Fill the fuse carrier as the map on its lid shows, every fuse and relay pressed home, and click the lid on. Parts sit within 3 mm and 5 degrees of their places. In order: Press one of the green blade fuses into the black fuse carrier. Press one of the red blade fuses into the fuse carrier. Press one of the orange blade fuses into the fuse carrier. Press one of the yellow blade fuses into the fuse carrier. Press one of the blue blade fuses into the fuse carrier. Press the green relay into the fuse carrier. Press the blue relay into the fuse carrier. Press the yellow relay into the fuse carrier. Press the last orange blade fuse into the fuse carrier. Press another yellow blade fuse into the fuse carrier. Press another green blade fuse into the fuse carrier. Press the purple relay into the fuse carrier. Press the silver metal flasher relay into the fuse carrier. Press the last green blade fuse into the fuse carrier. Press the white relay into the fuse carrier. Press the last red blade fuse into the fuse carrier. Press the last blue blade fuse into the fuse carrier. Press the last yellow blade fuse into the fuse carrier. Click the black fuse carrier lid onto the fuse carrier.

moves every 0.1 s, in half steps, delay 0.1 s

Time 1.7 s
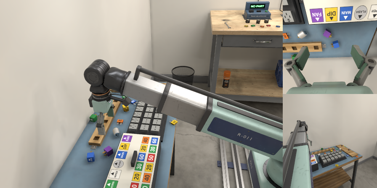C532 R457645428500600500480500402096e480596422

hold
R500496500
R500488500e500488500
R500474500e500474500
R500460500e500460500
R500446500e500446500
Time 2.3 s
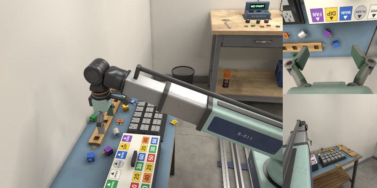C532 R457644428500600500480500402096e480595422

R500434500e500434498
R500434500e498436500
R500436500e500436500
R500440500e500440500
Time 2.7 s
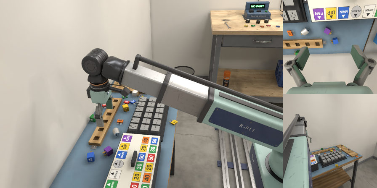C532 R457634428500600500480500402096e480585422

R500442500e500442500
R500442500e500442500
R500444500e500444500
R500444500e500444500
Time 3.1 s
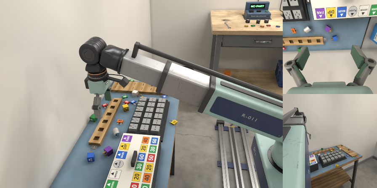C532 R457625428500600500480500402096e480576422

R500444500e500444500
R500442500e500442500
R500442500e500442500
R500442500e500442500
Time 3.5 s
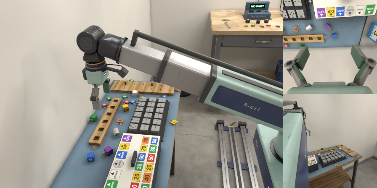C532 R457614428500600500480500402096e480564422

R500444500e500442500
R500444500e500444500
R500450500e500450500
R500462500e500460500
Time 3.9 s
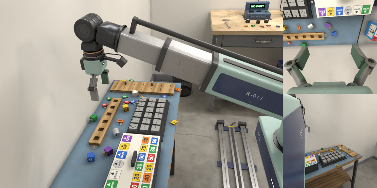C532 R457606428500600500480500402096e480557422

R500476500
hold
hold
hold
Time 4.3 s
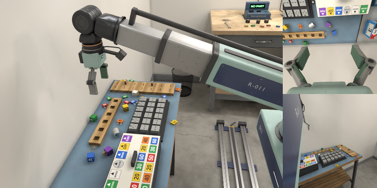C532 R457601428500600500480500402096e480552422

hold
B500498500
B500492502
B500485504
B500477505
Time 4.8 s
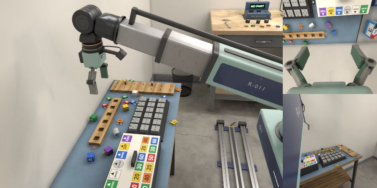C532 R457601429500600500480500402096e480552424

B500469506
B499462508
B499456510
B499450511
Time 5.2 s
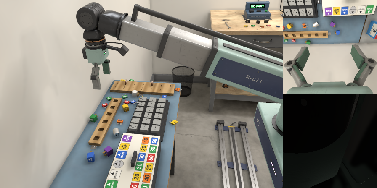C532 R459601437500600500482500402096e482552431

B499445512
B498440513
B497435514
B496431515
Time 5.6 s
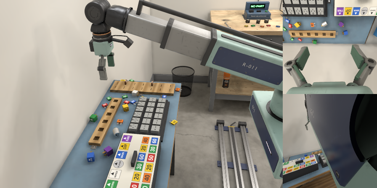C532 R462601453500600500485500401096e485552448

B495429515
B494427516
B493425516
B493424517
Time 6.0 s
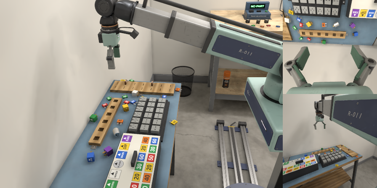C532 R466601474500600500489500401096e490552470

B492424516
B490425516
B489427516
B490429516
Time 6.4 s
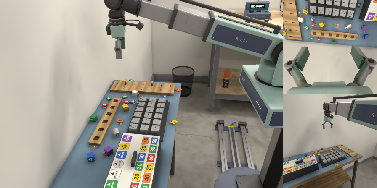C532 R472601497500600500494500400096e495552494

B490432515
B489436514
B489441513
B489446512
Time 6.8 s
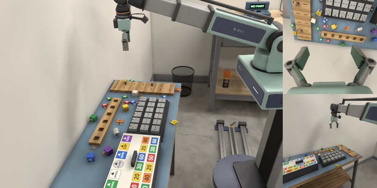C532 R477601520500600500499500400096e502552520

B490451511
B491457510
B492464508
B493471506
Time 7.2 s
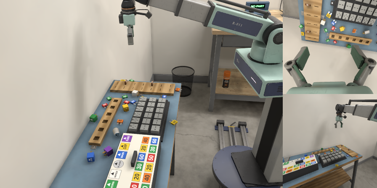C532 R481601534500600500502500400096e505552534

B495478505
B497485504
B498492502
hold
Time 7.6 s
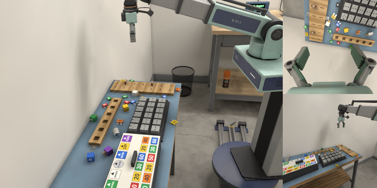C532 R483601540500600500503500400096e507552539

hold
hold
hold
hold
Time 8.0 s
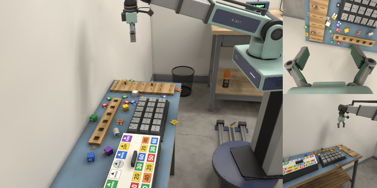C532 R483601540500600500503500400096e507552539

R500488500
R499478504500498500460
R495474521500492502460
R491484547500484502460
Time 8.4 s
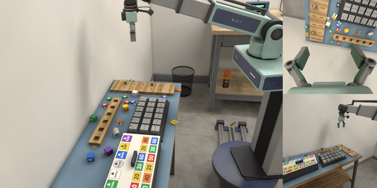C532 R483600540500600500504500400096e507551539

R483512580497472503460
R478542610497462505462
R475574624497458505500
R476600628499456506500
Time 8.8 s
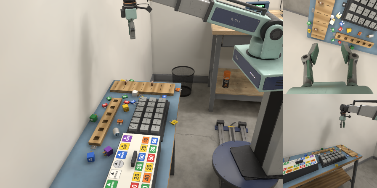C532 R480601553498600498519499402043e505554554

R477618618499458506500
R479634608499462506500
R483644592499468506500
R485654581501472506500
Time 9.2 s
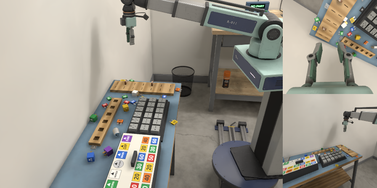C532 R477617570496600496539498408038e503566567

R488660567501478504500
R489664555501480504500
R492666543501486504500
R495664530501488502500
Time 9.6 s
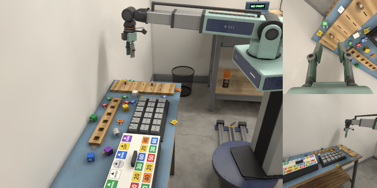C532 R474643582494600495551499414038e502587577

R497648520
R499626512500496500500
R499596506
R500570502
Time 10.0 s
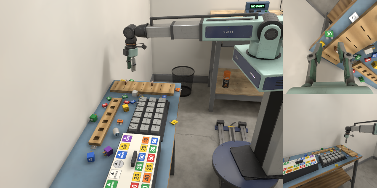C532 R473669586493600495556500417038e501612581

R500542500
hold
hold
hold
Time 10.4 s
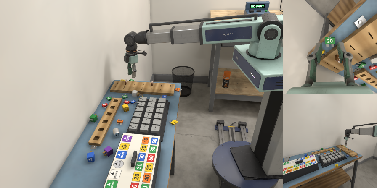C532 R473676586493600495556500417038e501616581

hold
R500506500
R500514500
R500528500501498502500
R500536502
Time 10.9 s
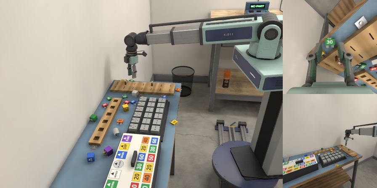C532 R473678586493600495556500417038e501618581

R500538500
R500534500500500500500
R500526500
R500518500
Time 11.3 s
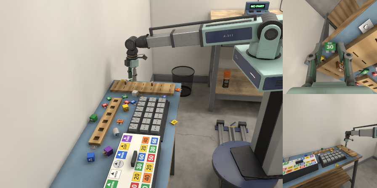C532 R473684586492600495556500417038e501623581

hold
R500504500500500500462
hold
hold
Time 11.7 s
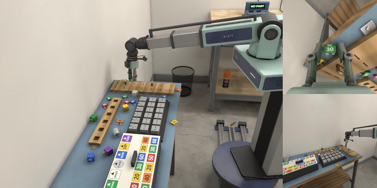C532 R473685586492600495556500417038e501624581

hold
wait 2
R500498500
R500486500501500502500
R503468497503500505500
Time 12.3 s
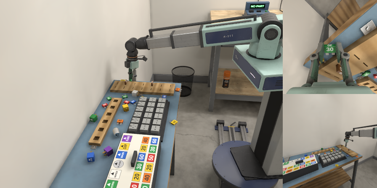C532 R473685586492600495556500417028e501624581

R506442481513494507500
R510422459524484510500
R516418430539474509500
R521422408552464508500
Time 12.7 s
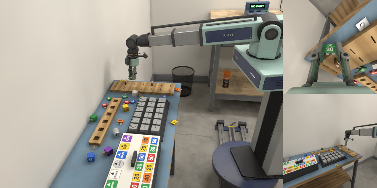C532 R474678584489599500558506419028e504618577

R525436391560458506500
R525448383564452507500
R526458381564450507500
R528466379564448507500
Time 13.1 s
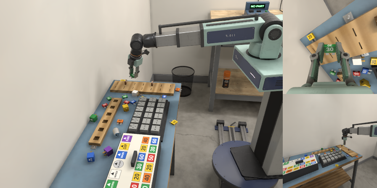C532 R478666566481593531575534443028e516610543

R528472379564446507500
R528476379564446507500
R528480379562444506500
R528484381562444506500
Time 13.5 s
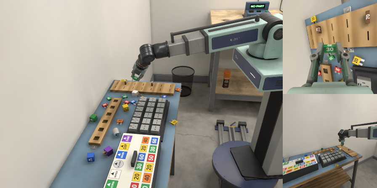C532 R483661547465577553584551483028e529615517

R528486381562442506500
R528490381562442508500
R528494381560440508500
R528496381560440508500
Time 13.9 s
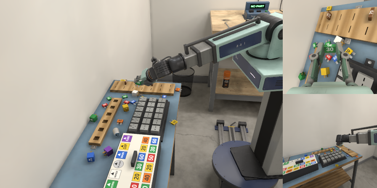C532 R488659528444555562581552527028e545623498

R529498384560440508500
R530502382560440508500
R529506384560440508500
R527510383560442508500
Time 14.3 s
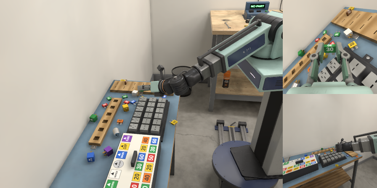C532 R493659509422532554563540567028e559634488

R527516383557442509500
R526522387555444509500
R524530399550450506500
R520536416542458504500
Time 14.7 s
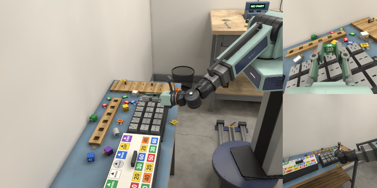C532 R497661493408515537539519590028e568642484

R513540444529472501500
R507536469517484498500
R503526488509492498500
hold
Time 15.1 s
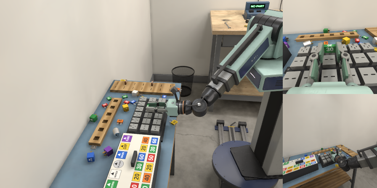C532 R499667481403508521521502598028e572650482

R500504500
hold
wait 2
R499504498
R499508498499502498500
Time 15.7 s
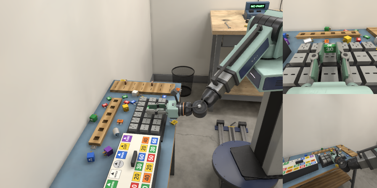C532 R499668481402508520520500598028e573651482

R499510498
R499512498
R500512498
R500514500
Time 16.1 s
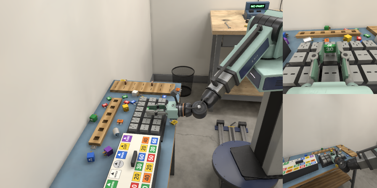C532 R499670481403509521521500598028e572652481

R500516500
R500520500
R500524500499500498500
R500528500497500493500
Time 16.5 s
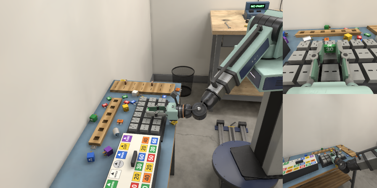C532 R499671481402508521521500598028e572653481

R500530500498500491500
R500534498496500489500
hold
R500528498
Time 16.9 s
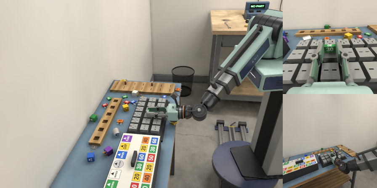C532 R499673481402508520520500598028e572655481

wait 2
R500518500497500493500
R500510500499500498500
R500504500
R500498500500500500500
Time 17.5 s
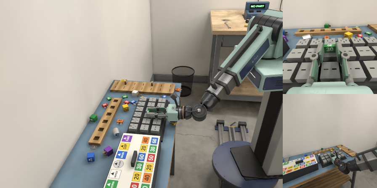C532 R499673481402508520520500598028e572655481

hold
hold
hold
R500498500500500500510
R500498500500500502505
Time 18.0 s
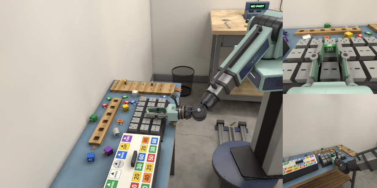C532 R499673481402509520520500598028e572655482

R500486500497502503500
R498470501493502504500
R488444507475508509500
R476422517456516512500
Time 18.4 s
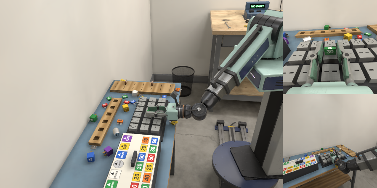C532 R499669481403508521522505598033e572652481

R459418525432528517500
R449426533413538519500
R441442540402544522500
R437452541398546523500
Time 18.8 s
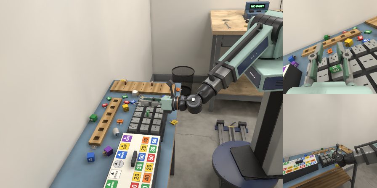C532 R493658485406510532534539586033e567644480

R437464543398548525500
R435470542398550525500
R437476543399554526500
R435480542402556524500
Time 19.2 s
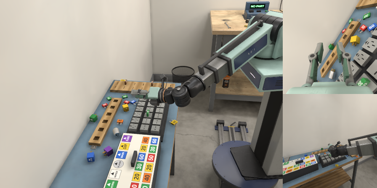C532 R481652492416524549543585532033e549631477

R434486544404558525500
R434490544405560527500
R434494544407562528500
R434496544408566526500
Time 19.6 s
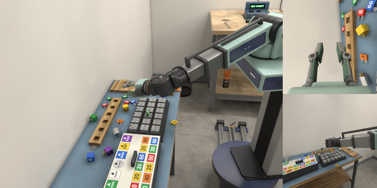C532 R472650499428540557533592478033e537623477

R434500546410568524500
R434504546413570523500
R433510548417572522500
R432514546419576520500
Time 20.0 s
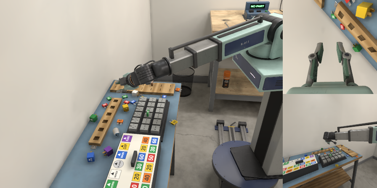C532 R460650507445563555500566425033e514612484

R431520548422578517500
R432526546423580515500
R433534548425582511500
R433544548428582508500
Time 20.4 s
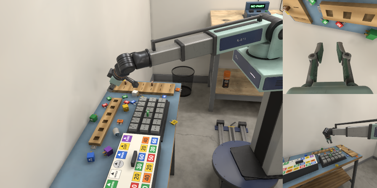C532 R449654514461581544459528413033e495606495

R436560547434582501500
R439574543441578497500
R449588535452566493500
R461592528465550490505
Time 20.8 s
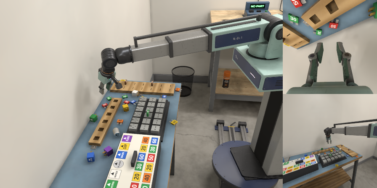C532 R439665521478594528424502434033e476610509

R476580517479530491500
R488560509489516493500
R497536503
R500516500
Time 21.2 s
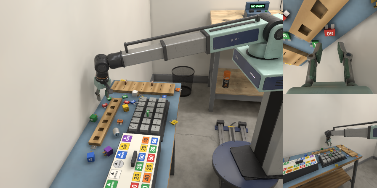C532 R436675523485597521416499445038e469617514

R500506500500500498500
hold
R500500500
hold
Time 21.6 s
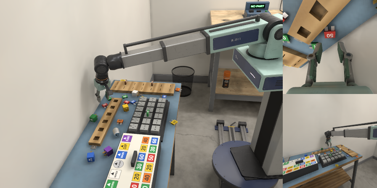C532 R436676523486597521416500445038e468618514

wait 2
R500506500
R498514500
R498526500500498502500
R498534500501496502500
